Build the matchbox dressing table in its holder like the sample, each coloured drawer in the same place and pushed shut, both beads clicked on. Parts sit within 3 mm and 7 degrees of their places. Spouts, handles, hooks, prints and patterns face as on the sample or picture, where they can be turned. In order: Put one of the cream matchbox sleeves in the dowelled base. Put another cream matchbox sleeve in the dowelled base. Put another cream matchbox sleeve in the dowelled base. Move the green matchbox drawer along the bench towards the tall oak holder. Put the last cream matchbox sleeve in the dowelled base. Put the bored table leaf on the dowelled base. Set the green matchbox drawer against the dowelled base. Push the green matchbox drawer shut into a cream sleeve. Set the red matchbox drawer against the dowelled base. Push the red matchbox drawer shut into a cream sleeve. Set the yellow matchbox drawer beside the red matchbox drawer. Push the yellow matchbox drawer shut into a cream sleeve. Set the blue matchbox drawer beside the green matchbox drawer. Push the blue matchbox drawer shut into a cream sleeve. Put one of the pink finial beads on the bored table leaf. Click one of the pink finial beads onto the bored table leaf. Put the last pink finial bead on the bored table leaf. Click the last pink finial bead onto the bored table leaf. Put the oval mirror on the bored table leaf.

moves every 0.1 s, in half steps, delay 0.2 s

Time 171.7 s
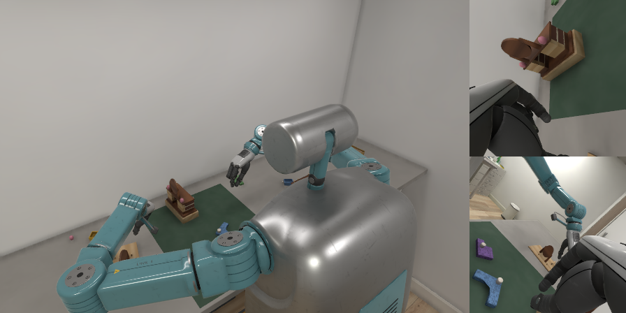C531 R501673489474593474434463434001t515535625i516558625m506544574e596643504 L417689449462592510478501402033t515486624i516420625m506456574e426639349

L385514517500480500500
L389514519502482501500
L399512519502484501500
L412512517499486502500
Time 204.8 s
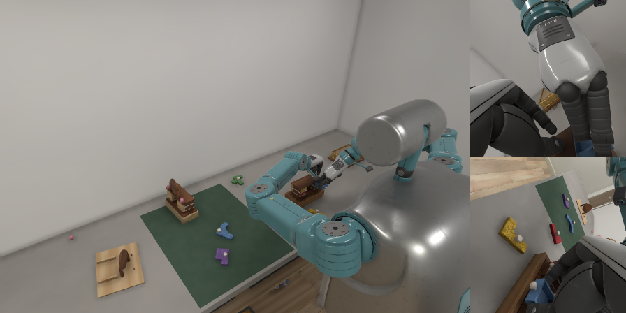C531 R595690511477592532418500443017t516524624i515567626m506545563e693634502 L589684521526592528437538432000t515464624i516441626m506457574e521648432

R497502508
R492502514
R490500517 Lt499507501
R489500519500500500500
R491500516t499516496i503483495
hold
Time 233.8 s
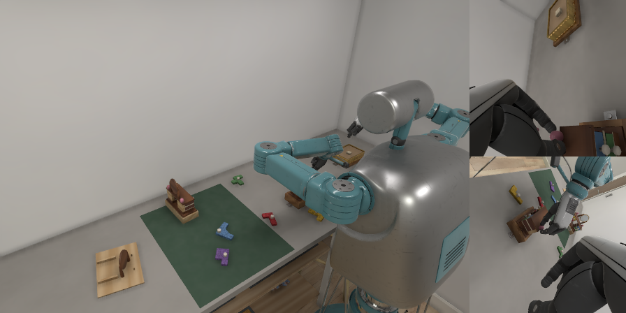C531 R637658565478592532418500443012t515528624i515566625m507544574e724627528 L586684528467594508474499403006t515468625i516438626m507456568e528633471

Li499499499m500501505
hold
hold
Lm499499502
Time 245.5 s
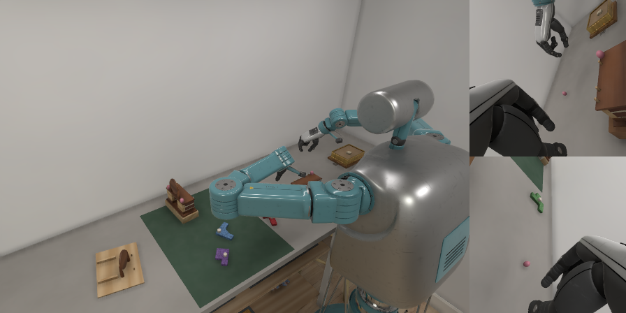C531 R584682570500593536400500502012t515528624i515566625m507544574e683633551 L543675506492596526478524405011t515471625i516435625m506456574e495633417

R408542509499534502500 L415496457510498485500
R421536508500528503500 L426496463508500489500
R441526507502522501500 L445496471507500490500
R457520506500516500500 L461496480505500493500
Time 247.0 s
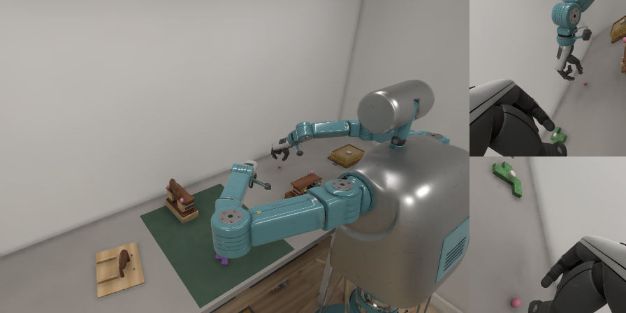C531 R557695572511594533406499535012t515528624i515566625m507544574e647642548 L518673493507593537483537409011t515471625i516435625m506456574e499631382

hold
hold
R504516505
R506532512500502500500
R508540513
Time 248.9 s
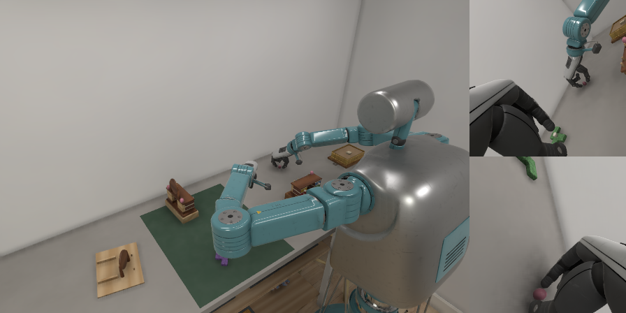C531 R558708575512594532406499535010t515529624i515564626m507544574e647648546 L518673493507593537484537409011t515471625i516435625m506456574e499631382

hold
Rt500503500i500494500
Rt500499500i500497499
Rt500504499i501494498m500500499
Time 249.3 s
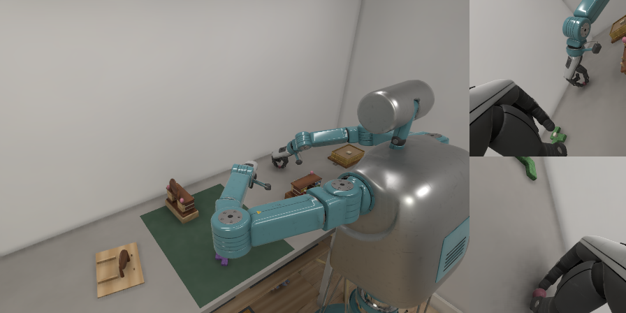C531 R558708575511594533406499535004t515533624i516559626m507544574e647648546 L518673493507593537484537409011t515471625i516435625m506456574e499631382

Rt500506498i501493497m500500497
Rt501507498
Ri501495499m500500497
Rt501504499i501497499m500500497
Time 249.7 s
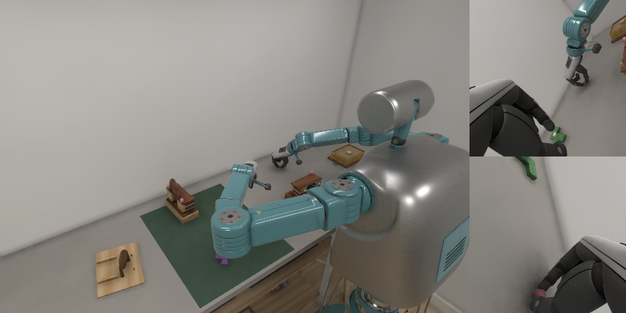C531 R558708575511594532406499535003t515533624i516557625m507544572e647648546 L518673493507593537484537409011t515471625i516435625m506456574e499631382

Rm500500497
Rt500504499
Ri500495499
R500498500t500506499m500500499
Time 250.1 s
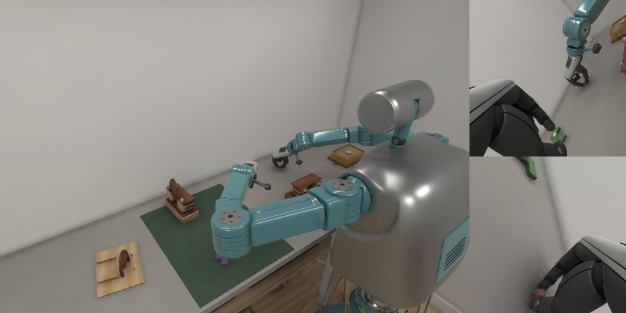C531 R558708575511594532407499535003t515533624i516558625m507544569e647648546 L518673493507593537484537409011t515471625i516435625m506456574e499631382

R500486500i501494498m500500498
R500470497
R502458477500498500500t501504499i501496499
R503454451501494498500
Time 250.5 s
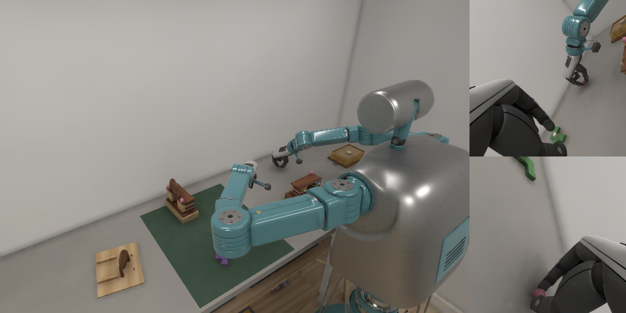C531 R559705575512594532406499535003t515533624i516557625m507544567e647647547 L518673493507593537484537409011t515471625i516435625m506456574e499631382

R506454421501490498500m500500501
R510456402500488500500t500504499
R510456392500486500500e507480507
R509454389498486499500e497476505
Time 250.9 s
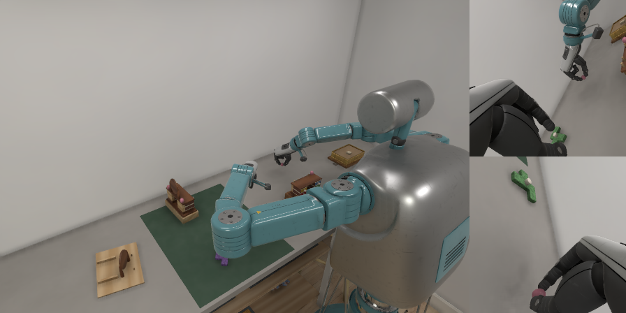C531 R559697563510594534405499531003t516533624i516558626m507544567e649644548 L518673493507593537484537409011t515471625i516435625m506456574e499631382

R509456389498486499500i500495498e487478501
R511456388498486499500t501506498i501493498
R511456388500486500500t501507498m500500499
R508456391500486500500i501493498m500501498
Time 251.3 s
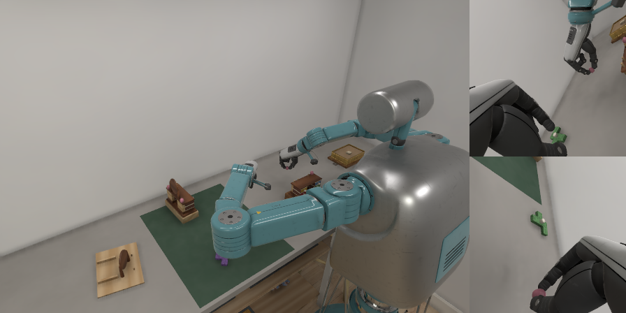C531 R561688540506594534402499521003t515533624i516558626m507544567e650640549 L518673493507593537484538409011t515471625i516435625m506456574e499631382

R507462400500486500500t500507498
R507470414500488497500t500506499
R505492440498492499500t500504499i501495499e471490489
R503510465m500499501
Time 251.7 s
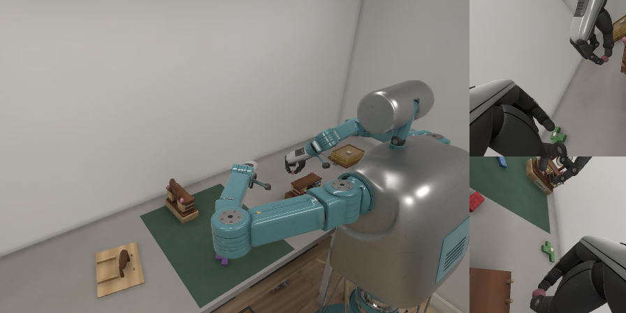C531 R563679519503594535401499511003t516534624i516558626m507545566e643638547 L518673493507593537484537409011t515471625i516435625m506456574e499631382

R502512487500498500500m500499502
R501506496
hold
hold
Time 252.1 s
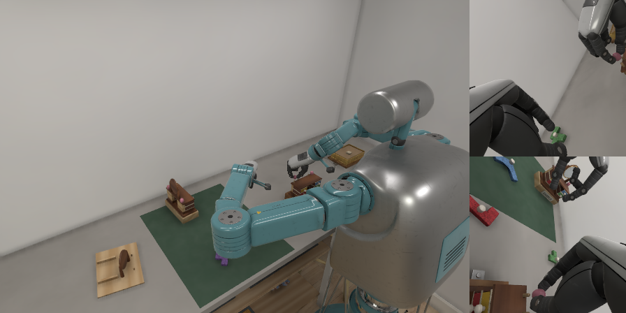C531 R564680512502594535400499508003t515533624i516558626m507544567e639637546 L518673493507593537484537409011t515471625i516435625m506456574e499631382

hold
R499506502498500499500
R499510502497500498500
R500510500
R500508500
R500506500
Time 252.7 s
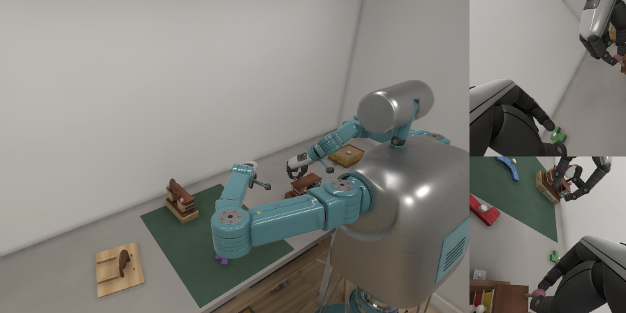C531 R564681512503594534400500508003t515533624i516558626m507544567e639638546 L518673493507593537484537409011t515471625i516435625m506456574e499631382

R500506500
R500506500
R500508500
hold
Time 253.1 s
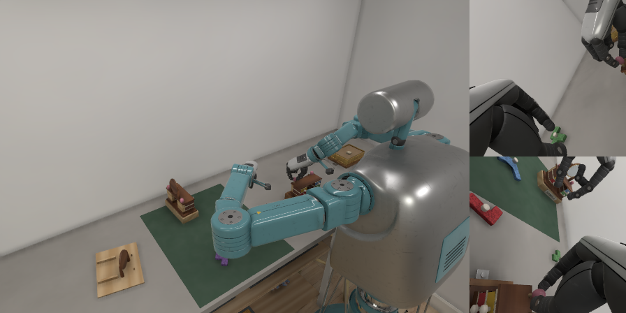C531 R564682512503594534400500508003t515533624i516558626m507544567e639639546 L518673493507593537484537409011t515471625i516435625m506456574e499631382

hold
hold
R500504500
R500508500502500501500
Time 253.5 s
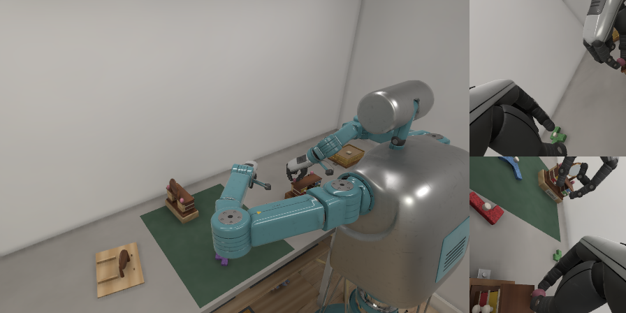C531 R564683512503594534400500508003t515533624i516558626m507544567e639639545 L518673493507593537484537409011t515471625i516435625m506456574e499631382

hold
hold
hold
Rt500502499i500498499
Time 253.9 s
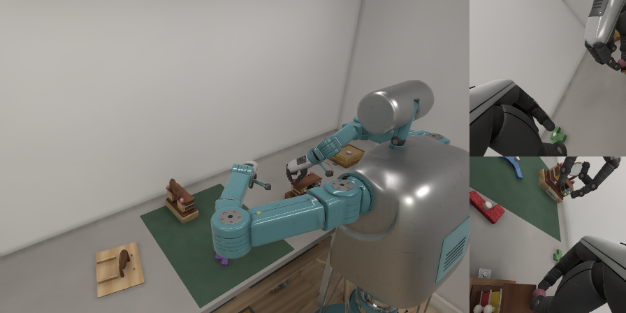C531 R564684512503594534400500508003t515533624i516558626m507544567e639640545 L518673493507593537484537409011t515471625i516435625m506456574e499631382

Rt500499500i500499500
Ri500501500
Rt500498500i500502500
Rt500498500i500503500
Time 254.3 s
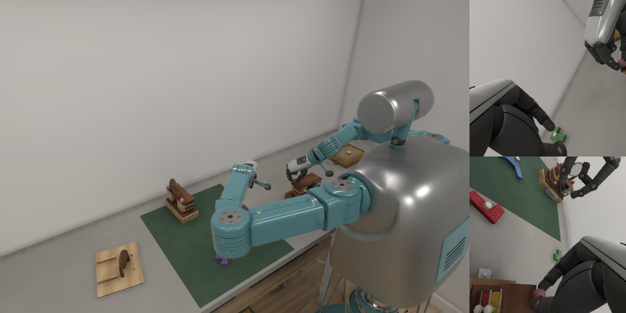C531 R564684512503594534400500508004t515532624i516558626m507544567e639640545 L518673493507593537484537409011t515471625i516435625m506456574e499631382

Rt500497500i500503500
Rt500497500i499506500m500500502
Rt500499500i499504499
Rm499501503
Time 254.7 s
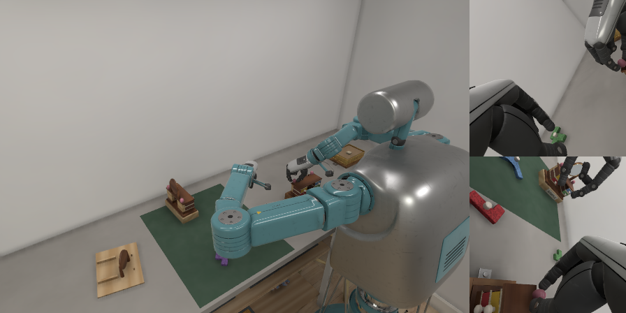C531 R564684512503594534400500508008t515530624i516561626m507544568e639640545 L518673493507593537484537409011t515471625i516435625m506456574e499631382

Rt500501500m499500502
R500492500m499500502
R503480500m500500502
R503476500m500500502
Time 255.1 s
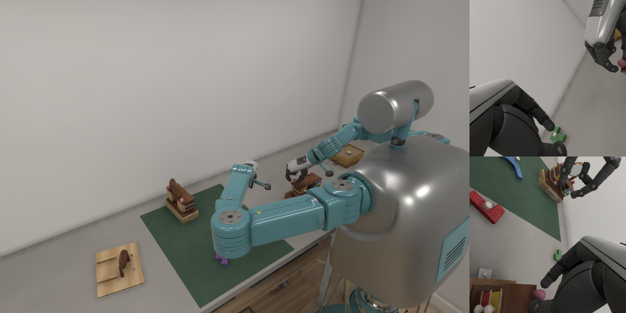C531 R564684512503594534400500508011t515529624i515564625m506544570e639640545 L518673493507593537484537409011t515471625i516435625m506456574e499631382

Rm500500502
Rm500500502
Ri500499500
Rm500500501
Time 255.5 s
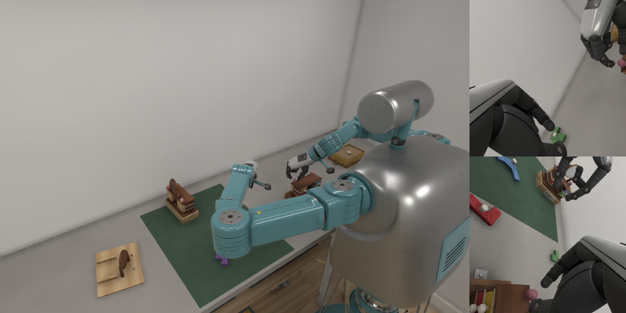C531 R564681512503594534400500508010t515529624i515565625m506544573e639638546 L518673493507593537484537409011t515471625i516435625m506456574e499631382

Rt500503500i500498500
Rt500505500i500495500
hold
Rt500504500i501495500
Rt500504500i501495500
Rt500504500i501495500
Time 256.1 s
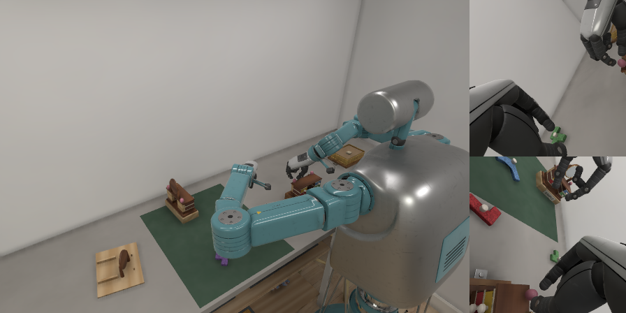C531 R564681512503594534400500508004t515534624i516560625m506544574e639638546 L518673493507593537484537409011t515471625i516435625m506456574e499631382

Rt500504500i500495500
Rt500504500i500495500
Rt500504500i501495500
Rt500505500i501496500
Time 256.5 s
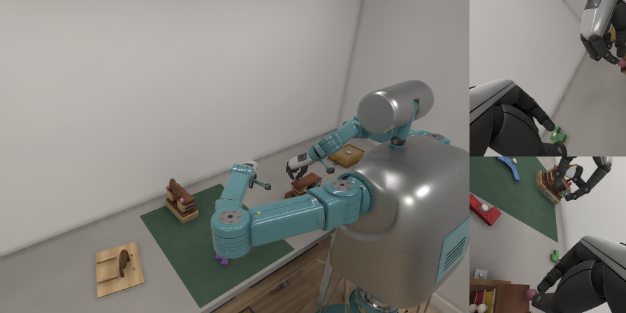C531 R564681512503594534400500508000t515539624i516554626m506544574e639638546 L518673493507593537484537409011t515471625i516435625m506456574e499631382

Rt500503499i501495499
Rt500508497i501491497m500500498
Rt500505498i500494498m500500497
R500504500m500500497
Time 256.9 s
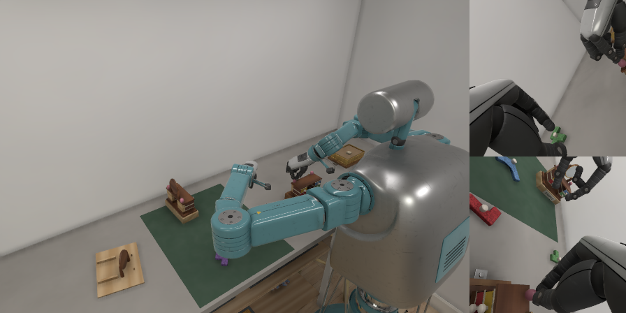C531 R564681512503594534400500508000t515540625i517552626m506544574e639638546 L518673493507593537484537409011t515471625i516435625m506456574e499631382

R497508500t500504499i500498499m500500497
R497512500m500500499
R499514502t501509497i502493497
R500520503t501510497i501493498m500500499
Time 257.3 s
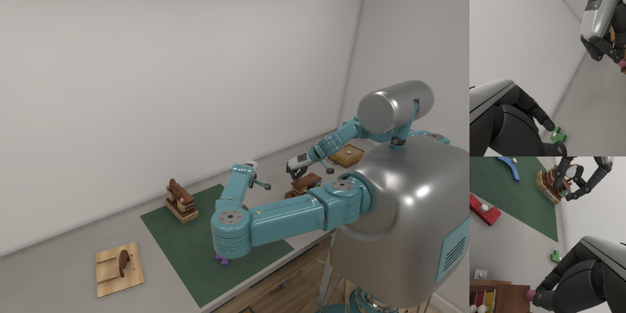C531 R564681512502594534400500508000t515539625i517550625m506544570e639638546 L518673493507593537484537409011t515471625i516435625m506456574e499631382

R501524506t501511497
R503530507i501494498
R504534508m500500499
hold
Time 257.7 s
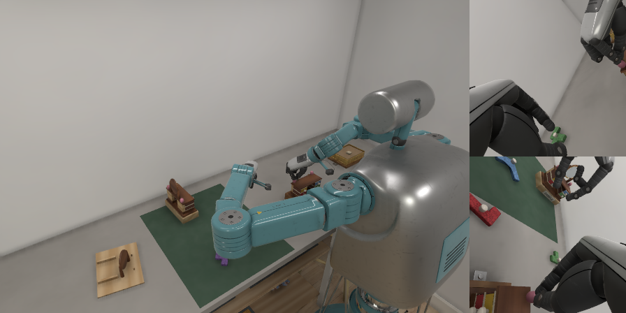C531 R563682512501594535400498508000t513539625i517549625m506544569e639639545 L518673492506593537484538409011t515471625i516435625m506456574e499631382

R504532508498502496500
hold
Rt503504499i499501500
Rt504510498i501493498
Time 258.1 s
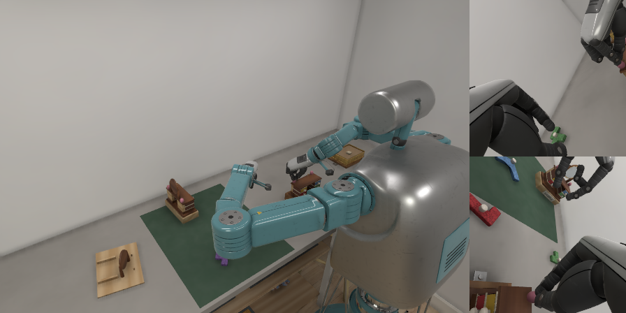C531 R563682512501594535400498508000t512540625i518549625m506544569e639640545 L518673492506593537484538409011t515471625i516435625m506456574e499631382

R505526506
R504516505
R505508503
R503500502i500495498
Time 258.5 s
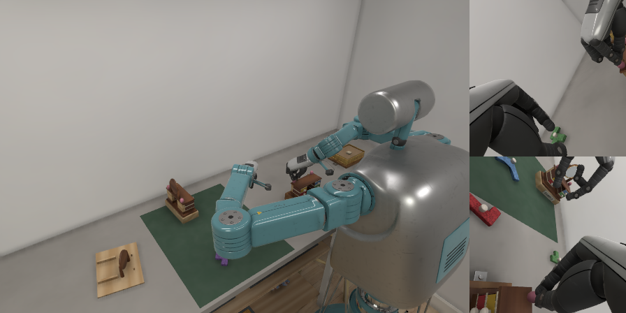C531 R563682512501594535400498508000t512541625i518549625m506544569e639640545 L518673492507593537484538409011t515471625i516435625m506456574e499631382

R502496501
Rt503509497i500494498
Rt503510497i501492497m500500499
Rt504508497i501493497m500500497
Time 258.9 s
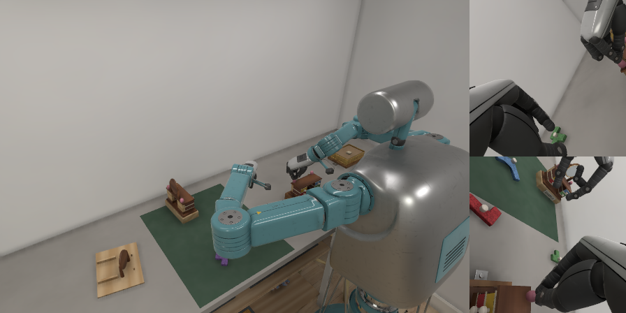C531 R564681512503594534400500509000t512542625i517550625m506544569e638639545 L518673493507593537484537409011t515471625i516435625m506456574e499631382

R500500500i501493498m500500498
Rt505509497i501493497
Rt505505498i501497499m500500501
Rt504495500i499506500m500500505
Rt504489500i498513500m500500506
Rt503489500i498513500m500500506
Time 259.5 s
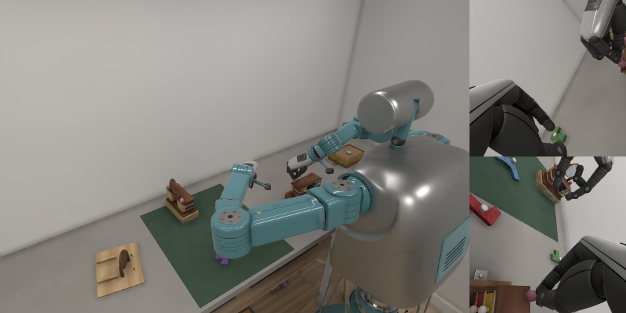C531 R564681512503594534400500509000t511542624i517550625m506544567e639639545 L518673493507593537484537409011t515471625i516435625m506456574e499631382

Rm500500502
Rm500500502
hold
hold
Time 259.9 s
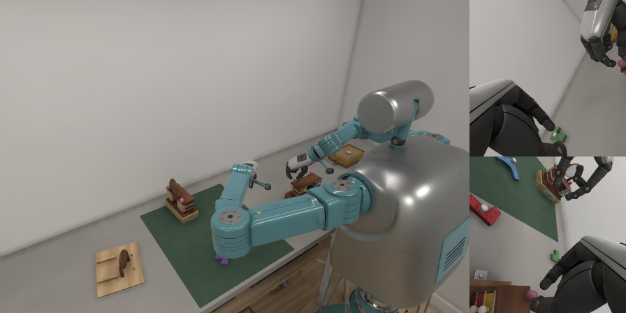C531 R564681512503594534400500509007t515531624i515562625m506544573e639639545 L518673493507593537484537409011t515471625i516435625m506456574e499631382

R500504500
R502508501
R502512501
R503512500
R501512498
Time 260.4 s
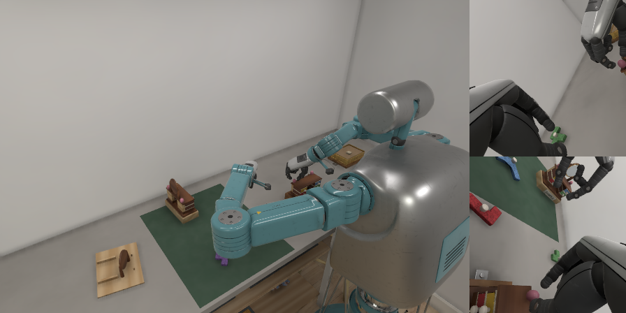C531 R564682512503594534400500509009t515530624i515564625m506544574e639640545 L518673493507593537484537409011t515471625i516435625m506456574e499631382

R501512498
R500508500
hold
hold
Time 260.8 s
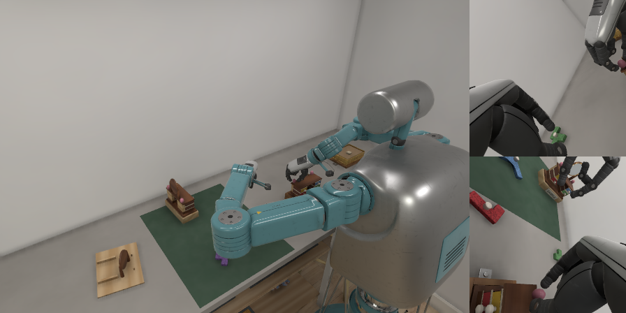C531 R564685512503594534400500509009t515530624i515564625m506544574e639641545 L518673493507593537484537409011t515471625i516435625m506456574e499631382

hold
Rt500504500i500496500
hold
Rt500504500i500496500
Rt500504500i500495500
Rt500499500i501495500
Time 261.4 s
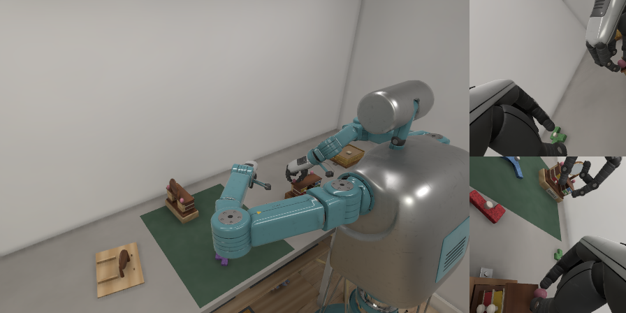C531 R564685512503594534400500509004t515533624i515561625m506544574e639641545 L518673493507593537484537409011t515471625i516435625m506456574e499631382

Rt500502499i500497499m500500499
Rt501503499i501497498m500500497
Rt501507499i501496499
Rm500500497
Rm500500497
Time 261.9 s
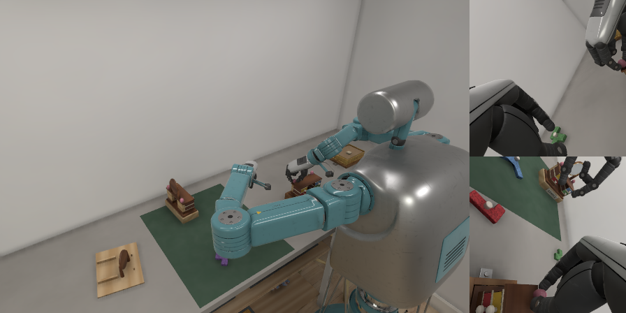C531 R564685512503594534400500509004t515533624i516559625m506544573e639641545 L518673493507593537484537409011t515471625i516435625m506456574e499631382

Rt500505499
Ri500495498m500500498
R500498500
R500494500e499488502
hold
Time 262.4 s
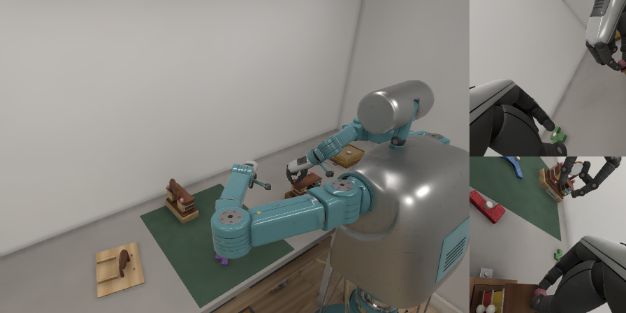C531 R564685512503594534400500509003t515534625i516559626m506544569e639641545 L518673493507593537484537409011t515471625i516435625m506456574e499631382

hold
hold
R500502500
R500506500
hold
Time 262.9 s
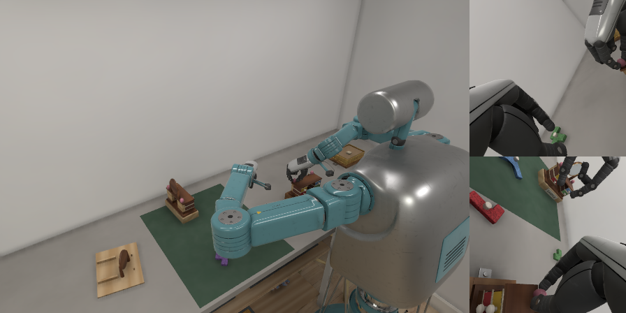C531 R564684512503594534400500509003t515534625i516559625m506544569e639640545 L518673493507593537484537409011t515471625i516435625m506456574e499631382

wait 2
Rt500502499i500498499
Rt500499500i500499500
Ri500501500
Rt500498500i500502500
Rt500498500i500502500
Rt500497500i499503500
Rt500496500i499504500m500500502
